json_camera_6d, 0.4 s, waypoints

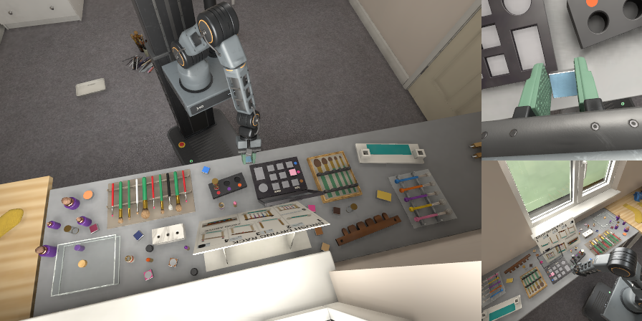R 33 -5 1047, 2 85 53, -98 11 -14, 29. Base. Camera 1804, 1 -43 -90
{"arm": {"position": [0.033, -0.005, 1.047], "rotation": [0.180, 0.516, -0.837, -0.983, 0.110, -0.144], "gripper": 0.029}, "base": [0.000, 0.000, 0.000]}

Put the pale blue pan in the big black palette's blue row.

{"arm": {"position": [0.190, -0.013, 1.066], "rotation": [0.195, 0.563, -0.803, -0.979, 0.163, -0.123], "gripper": 0.027}, "base": [0.000, 0.000, 0.000]}
